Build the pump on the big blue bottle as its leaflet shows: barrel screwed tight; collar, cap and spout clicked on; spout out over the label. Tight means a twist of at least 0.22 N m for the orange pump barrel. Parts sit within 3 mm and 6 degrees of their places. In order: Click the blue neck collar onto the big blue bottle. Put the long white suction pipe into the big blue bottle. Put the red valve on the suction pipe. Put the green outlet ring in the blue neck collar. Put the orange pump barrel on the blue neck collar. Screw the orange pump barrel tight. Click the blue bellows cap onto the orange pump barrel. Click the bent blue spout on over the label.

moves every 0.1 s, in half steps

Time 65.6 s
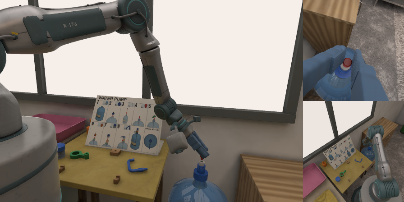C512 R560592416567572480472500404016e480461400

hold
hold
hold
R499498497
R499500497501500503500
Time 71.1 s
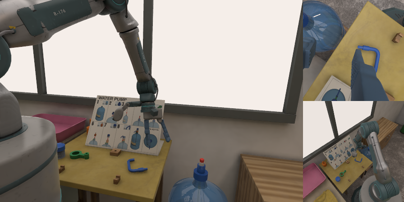C512 R500588429506596472400505497069e462445408

R431504517516562522500
R433504517514562522500
R435504518513562523500
R435506518511562525500
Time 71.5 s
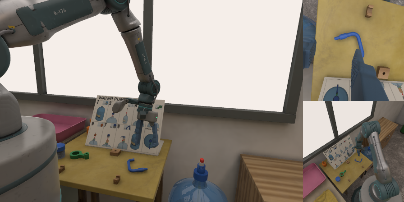C512 R486589432481597483409489541069e464445406

R435506518508562526500
R436504521508560526500
R437504519506560527500
R437504517506562527500
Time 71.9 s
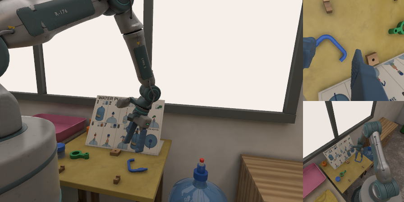C512 R473590436459591500438473574069e467446404

R439504519503562528500
R440504520501560530500
R440504520499560529500
R440504520497560528500
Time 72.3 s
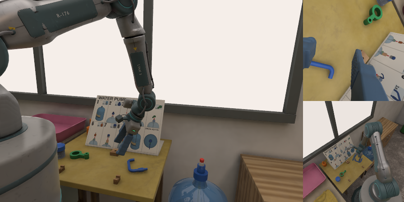C512 R461591440447582520482466592069e470449403

R439504517494560530500
R439506517492560529500
R439506519490560528500
R436508521488558528500
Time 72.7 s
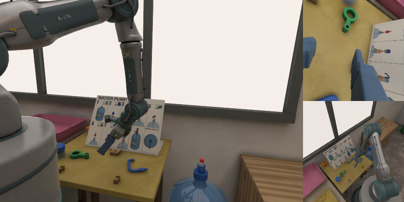C512 R448593445443573539529474592069e471452405

R432510519485558526500
R427512522483558526500
R411514525482552521500
R399520529482542517500
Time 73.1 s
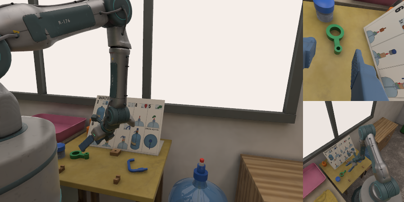C512 R432596450449570551565493575069e465455412

R402524528486524510500
R418526523492506506500
R446522516
R471518509500496500500
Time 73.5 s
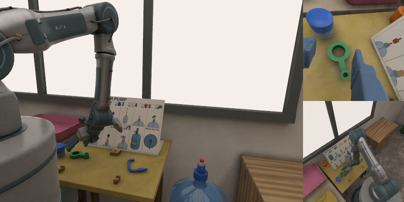C512 R417601454450571550570500571069e452460424

R488508504
R496502501500498500500
hold
R501498498
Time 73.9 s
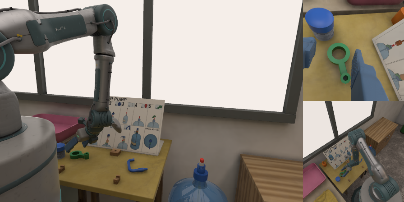C512 R416602455449571549569500572069e450461425

R501500498
R496508501
R487520506
R481532513
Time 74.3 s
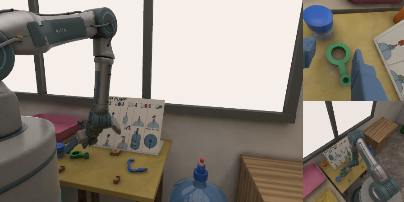C512 R415605456449571549569500572069e450463426

R478538514
R483532513
R487522506
R493512502
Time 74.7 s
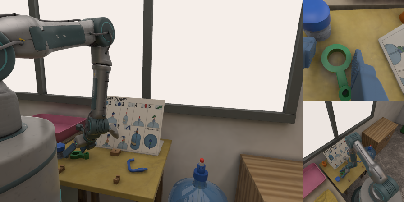C512 R411612458449571549569500572069e447471430

R492506497
hold
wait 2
R501498498500500500479
hold
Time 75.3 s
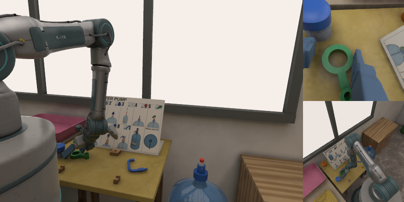C512 R411613458449571549569500572069e446472431

hold
hold
hold
hold
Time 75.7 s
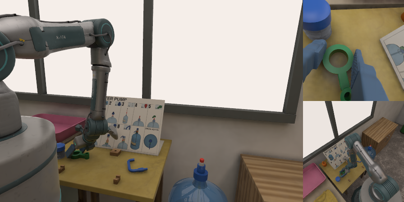C512 R411613458449571549569500572052e446472431

R498498499502500501494
hold
R499498497500500500500
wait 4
R503498499
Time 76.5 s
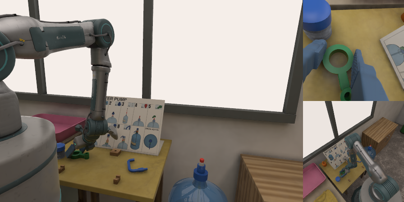C512 R411613458449571549569500572052e446472431

hold
R501498498
hold
R499498497
hold
R501492498
